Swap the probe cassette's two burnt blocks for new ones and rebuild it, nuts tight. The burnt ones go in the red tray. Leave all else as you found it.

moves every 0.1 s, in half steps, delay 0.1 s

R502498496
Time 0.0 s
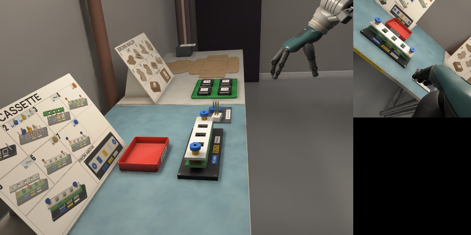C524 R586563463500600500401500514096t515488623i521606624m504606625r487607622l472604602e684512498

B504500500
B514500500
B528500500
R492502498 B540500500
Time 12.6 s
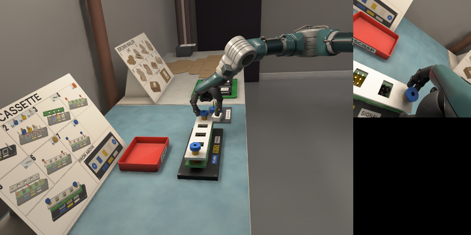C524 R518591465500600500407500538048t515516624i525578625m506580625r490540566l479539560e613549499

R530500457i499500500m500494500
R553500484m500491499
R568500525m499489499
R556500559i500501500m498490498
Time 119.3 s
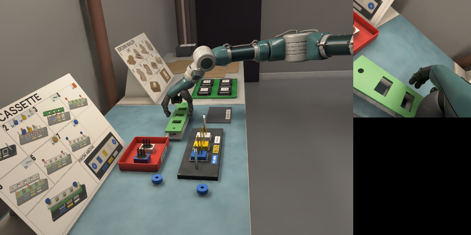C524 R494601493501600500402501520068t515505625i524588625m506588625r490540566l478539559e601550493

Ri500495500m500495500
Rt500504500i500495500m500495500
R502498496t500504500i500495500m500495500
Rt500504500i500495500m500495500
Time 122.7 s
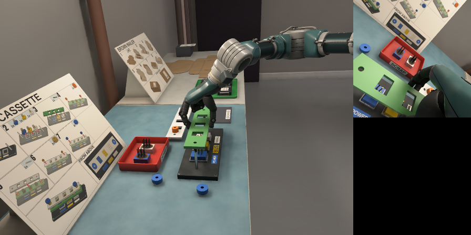C524 R510589441500600500402500520050t515513625i524578625m506579625r490543556l478542551e597547491

R503506499
R503508499
R504510497501500498500
R502510496
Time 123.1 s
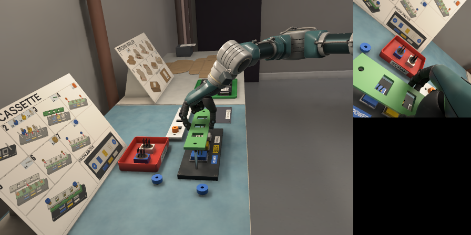C524 R510590441501600499402501520050t515513625i524578625m506579625r490543556l478542551e597547491

R502510496
R501510498
R503510499
R503510499
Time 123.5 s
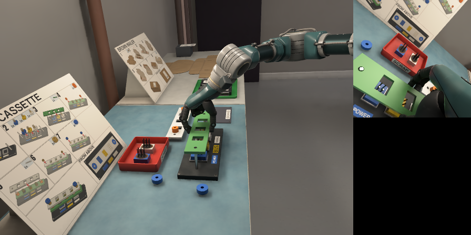C524 R510593441502600500402502520050t515513625i524578625m506579625r490543556l478542551e597548490

R502510496
R502506496t501527495
hold
hold
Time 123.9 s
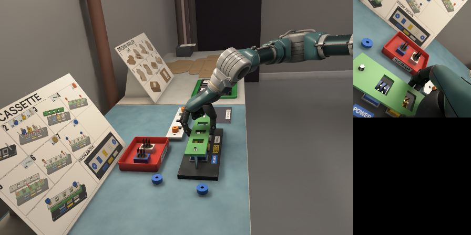C524 R510595441501600500402501520050t515513625i524578625m506579625r490543556l478542551e597549490

hold
R503510499
R501522498
R501530498499500502500
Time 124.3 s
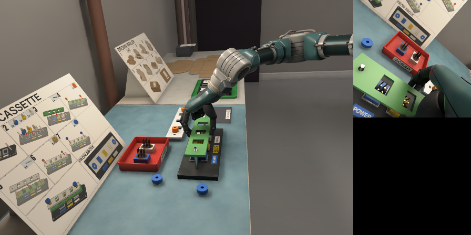C524 R510596441501600500402501520050t515513625i524578625m506579625r490543556l478542551e597550490

R502528496
R504524497
R502516496
R501508498
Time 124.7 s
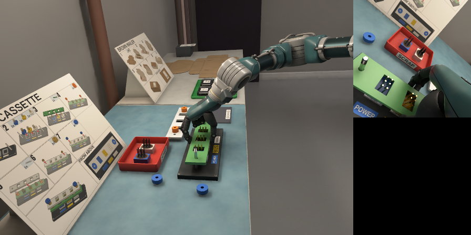C524 R510602441501600499402501520050t515513625i524578625m506579625r490543556l478542551e598553490

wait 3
Rt501521497i499490499m500490498
Rt500507500i500496500m500497500
Rt500499500i500501500m500501500
Rt500499500i500501500m500501500
Rt500499500i500502500m500502500
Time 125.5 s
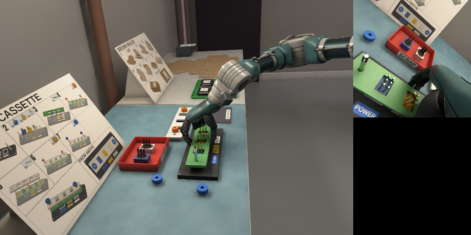C524 R509603441501600499402501520054t515511625i524580626m506580626r490543556l478542551e598553490

Rt500498500i500502500m500502500
Rt500495500i500505500m500505500r500499501l500499501
R502488496t500494500i500507500m500507500r500499502l500498504
R502470496t500496500r500498506l500499503
R502448496r500499504l501498503
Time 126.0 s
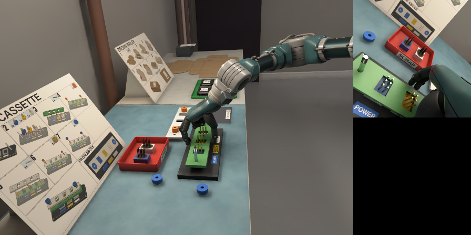C524 R509602441501600499402501520066t515506625i524587626m506587626r490542558l478540554e598553490

R503430499r500499506l501499504e496470503
R499428515r500499505e505466509
R493440546r500499503l500501503e513472513
R488462579t500504500i500496500m500494500r500500502l500500502e526482520
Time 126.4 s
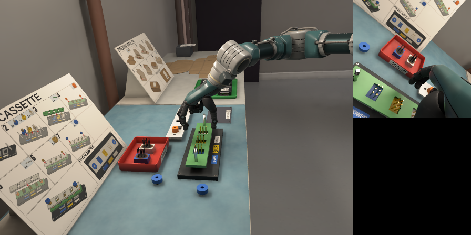C524 R509589443500600499402501520068t515505625i524588626m506588626r490540565l479539558e597548491

R485480602t500510500i500490500m500489500e535486524
R484492610500502500500t500510500i500489500m500488500
R483496612t500510500i500489500m500489500
R482498609t500509500i500495500m500494500
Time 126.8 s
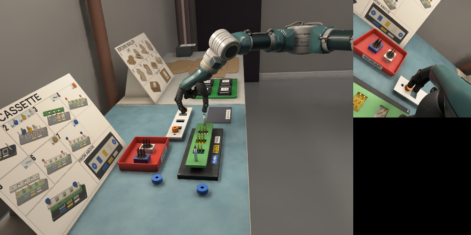C524 R506585464501600499402501521048t515514625i524578626m506576626r490540566l478539560e604544496

R483500612502500501500t500500499m500498500
R483500612t500505499i499494499m500495499r500500499l501500499
R485498613t500502500i500497500m500498500r499500500l501500500
R484504610t500504500r499500500
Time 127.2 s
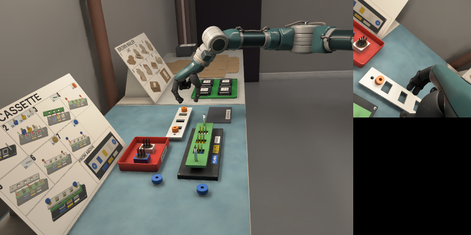C524 R502585488501600499402501521035t515520624i523571625m506570625r490540566l479539559e608545497

R483516607t500507499i500497499m500497499r500500499l500500499e484500492
R485536593t500501500i500500499m500501500r501500500l500501500
R491556569i500501500l500500501
R496564540r500500501l500500501
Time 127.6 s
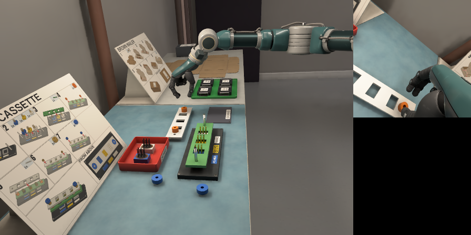C524 R499590510501600499402501521030t515524624i524569625m506569625r490540566l479539559e605545496

R498552517m500501500
R501532503
hold
hold
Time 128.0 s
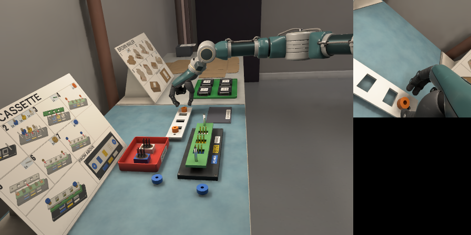C524 R498600514501600499402501521033t515523624i524571625m506571626r490540566l478539560e604549495

hold
R502498496
R502504496
R502512496
R504520497
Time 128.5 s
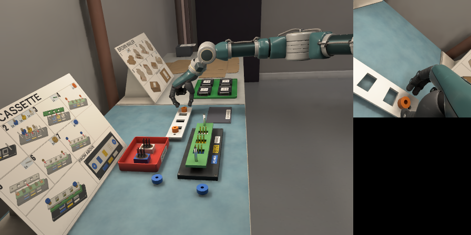C524 R498601514501600500402501521033t515523624i524571625m506571625r490540566l478539560e604550495

R504518497
R504514497t500505500i500495500m500495500
R502508496
Rt500505500i500495500m500494500
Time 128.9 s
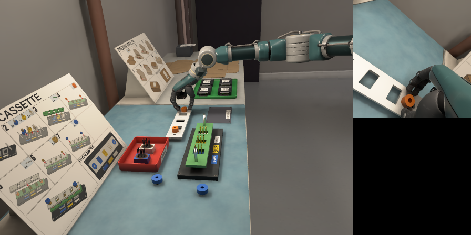C524 R499605514501600500402501521028t515525624i524568625m506568626r490540566l478539560e604551494

Rt500504500i500495500m500494500
Rt500504500i500495500m500494500
Rt500504500i500495500m500494500
Rt500499500i500495500m500499499
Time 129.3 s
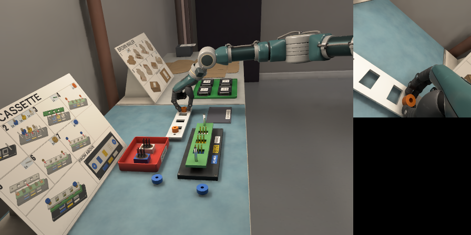C524 R498605514500600500402501521018t515529625i524562625m506562626r490540566l478539560e603552494

Ri500495500m500500499
Rt500503499i500499500m500497499
Rt501510498i499499499m500495499r500500499l500500499
Rt501512497i499498498m500494498r500500497l501500497
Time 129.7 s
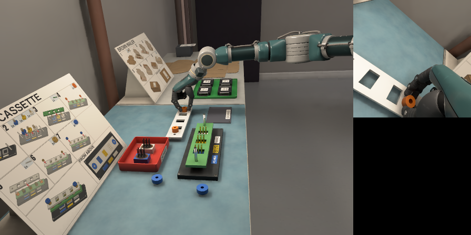C524 R498605514500600500402501521017t515528625i524559626m507561626r490540566l478539560e603552494

hold
Ri500496499r500500497l501501497
R504488497r500500497l501500497
R504470497i499496499m499494498r500500497l500500498
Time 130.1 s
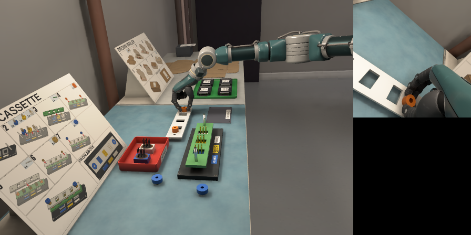C524 R499605514501600500402501521015t516530624i524559625m507561626r490540563l479540556e603552494

R504444493r500500497l500500498
R506422483r500500497l500500498
R514414462t500510498m500493497l500501498e514468512
R526426433r500501498l500501498e525472517
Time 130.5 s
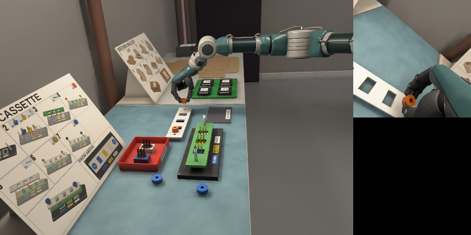C524 R499593512500600500402500521015t516530624i524559625m506561626r490540559l479540553e605548495

R536450409t500511497i499496499e533478519
R541476395500500500500t500513497i499495499m499493497l500501499e532492516
R540492391r499501499l500501499
R541498389
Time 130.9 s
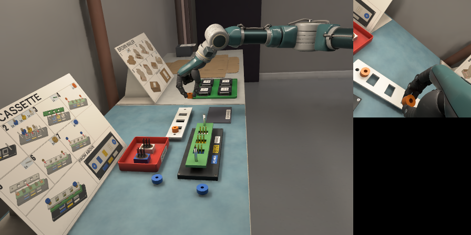C524 R506584493500600500402500521014t515530625i523559626m506561626r490541557l478541552e611543499

R540500392m500492497r500501499
R536504400
R530512421
R520518445r500502499
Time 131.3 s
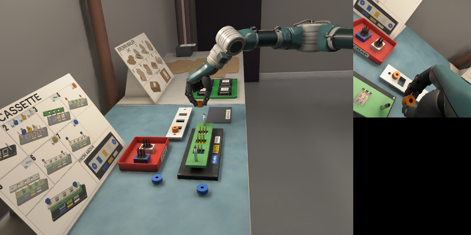C524 R513585472500600500402500521014t515530625i523559626m506561626r490542556l478542551e614544500

R512516470
R504506487
hold
hold
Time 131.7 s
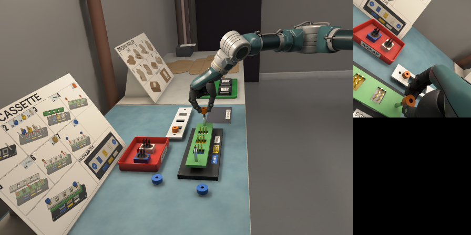C524 R515588467500600500402500521014t515530625i523559626m506561626r490543556l478542551e613546500

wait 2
R502500496
R502504496
R504508497
R503510499
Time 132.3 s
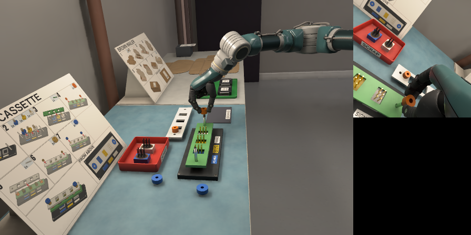C524 R515588467500600500402500521014t515530625i523559626m506561626r490543556l478542551e613546500

R503512499
R501512498
R501510498
R502510496
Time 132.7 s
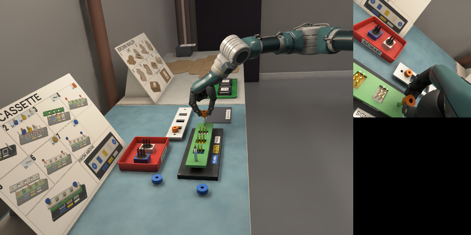C524 R515591467500600500402500521014t515530625i523559626m506561626r490543556l478542551e613547500

R504510497
R504510497e502496501
R501510498
R501510498
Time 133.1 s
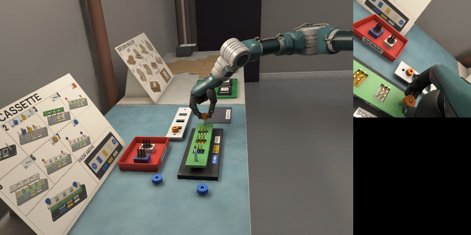C524 R515593467500600500402500521014t515530625i523559626m506561626r490543556l478542551e614547500

R502512496
R504510497
R504510497
R501510498
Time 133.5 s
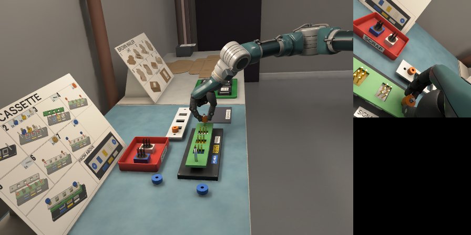C524 R515596467500600500402500521014t515530625i523559626m506561626r490543556l478542551e614547500

R501512498
R501512498
R504510497
R502510496
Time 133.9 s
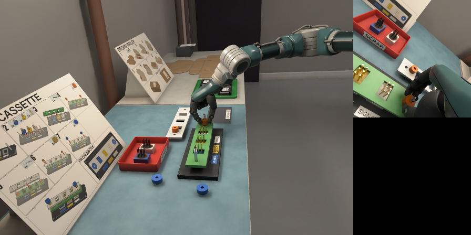C524 R515598467500600500402500521014t515530625i523559626m506561626r490543556l478542551e614548500

hold
R501502498
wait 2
Rt500511496i500496498m499492496
Rt500505498i500498499m500496498
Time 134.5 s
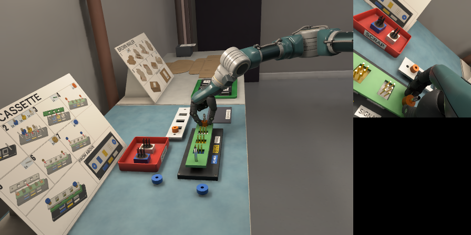C524 R515600467500600500402500521014t515530625i523559626m506561626r490543556l478542551e614549500

Rt500500501i500501500m501500500
Rt500499500m500501500
Rt500499500i500502500m500502500
Rt500499499i500503500m500502500
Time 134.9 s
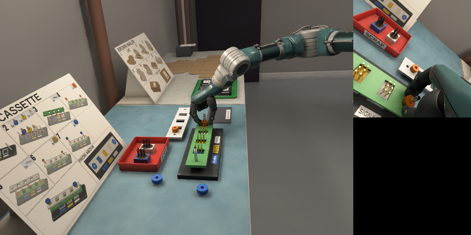C524 R515600467500600500402500521017t515528625i524560625m507561626r490543556l478542551e614549500

Rt500497500i500504500m500504500
Rt500493500i500510500m500509500r500499502l501498502
R502492496t500495500m500507500r500498506l501498506
R502480496r500498504l500499504
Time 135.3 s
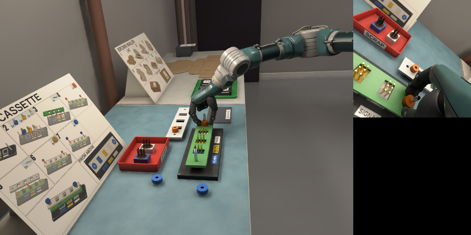C524 R515600467500600500402500521026t515525625i524565625m507567626r490543556l478541551e614549500

R502466496r500497504l500499503
R503452499r500498504l500500502
R503442499t500501500
R501438498l500500502
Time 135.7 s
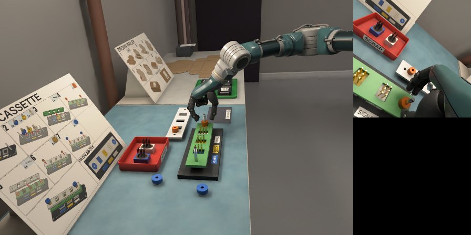C524 R515594467500600500402500521034t515522625i524571625m507571626r490539562l478539557e614547500

R484450501r500501502
R448474506l500500502
R417500510e435498468
R401522511
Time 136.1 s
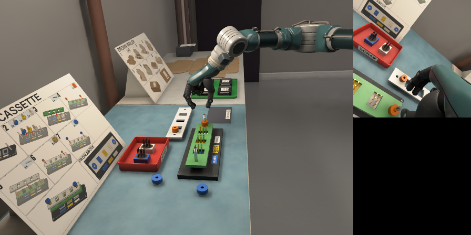C524 R511584468500600499402500521033t515523625i524571625m507571626r490540565l478539559e609545498

R410538511
R433558509
R459564507
R483554503
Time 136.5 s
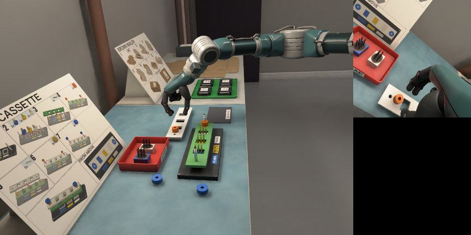C524 R492592470501600499402501521033t515523625i524571625m507571626r490540566l478539560e596547490

R496536498
hold
hold
hold
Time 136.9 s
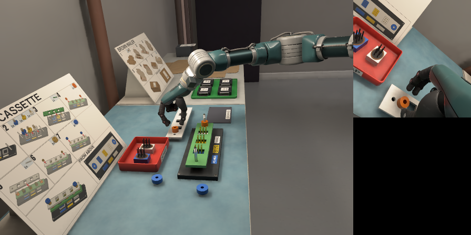C524 R490600471501600500402501521033t515523625i524571625m507571626r490540566l478539560e594551488

R501510498502500501500
R501520498
R502524496
R502520496t500504500i500497500m500496500
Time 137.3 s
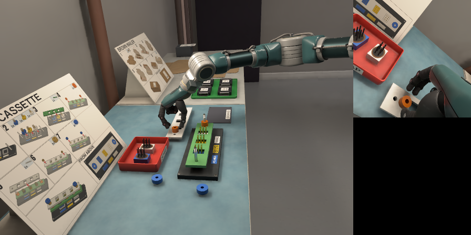C524 R489603471500600500402500521033t515523625i524571625m507571626r490540566l478539560e594552488

R502512496t500506500i500495500m500494500
R501506498i500495500m500494500
Rt500505500i500495500m500494499
Rt500505500i500495500m500494499
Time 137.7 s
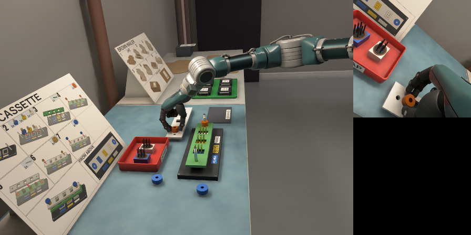C524 R489605471500600500402500521022t515529625i524566625m507565626r490540566l478539560e594553488

Rt500505500i500495500m500494500
Rt500499500i500495500m499500500
R504498497t500499499i500494500
Rt500507498i500499499m500496498
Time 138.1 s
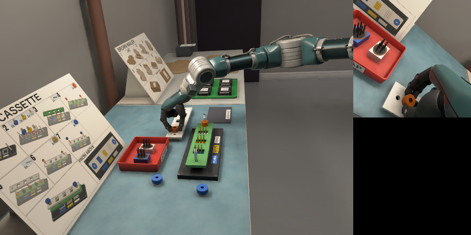C524 R489605471500600500402500521018t515529625i524561626m506562626r490540566l478539560e594553488

Rt501513497i499499499m500493498r500500498l501500498
Rt501513497m500494498r500500497
Rt500510498i499498499l501500497
Ri500497499m500493498r500500497
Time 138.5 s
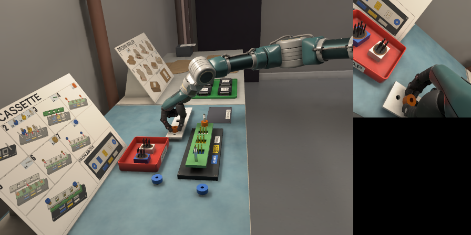C524 R489605471500600500402500521014t516532624i523561625m506562626r491540564l479539558e594553488

R501494498r500500497l500500498
R501478498l500500498
R502458496m499493497r499500497l500501498
R506436487e498472504
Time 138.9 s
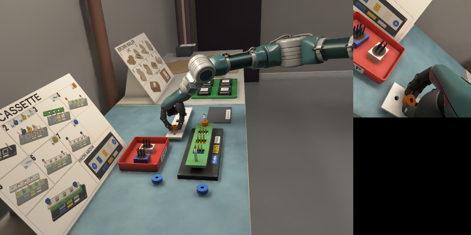C524 R489602471500600500402500521014t516532625i524560625m507562626r491540560l479540555e594552488

R509424473r500501498l500501498e495464502
R516428445
R525446418
R528468402t500510497m500493497r500501498l500501498
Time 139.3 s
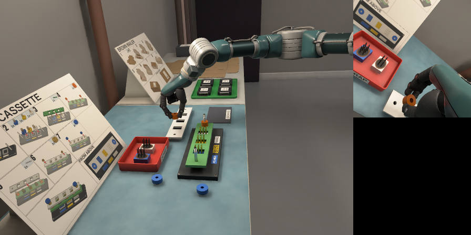C524 R491589463500600500402500521014t516532625i524560625m506562626r490541558l479541553e594546489

R529486396t500511497i499497499m500492497
R531496392t500512496r499501499
R531498392t500513496i499496499m500491496r499501499
R531498392e471500472
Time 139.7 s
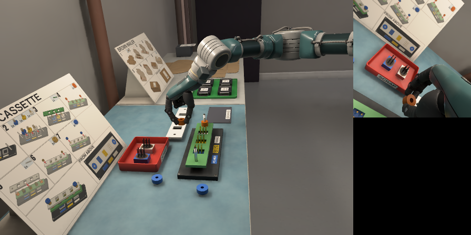C524 R497586442500600500402500521014t516532625i523560625m506562626r490542556l478542551e590546486

R532500395r500501499e469496469
R528500402
R525502412
R519506434
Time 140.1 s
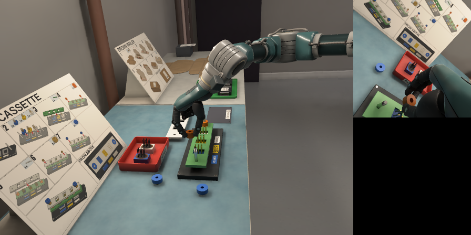C524 R502586421500600500402500521014t516532625i523560625m506562626r490543556l478542551e583546479

R513508455
R509506478
hold
hold
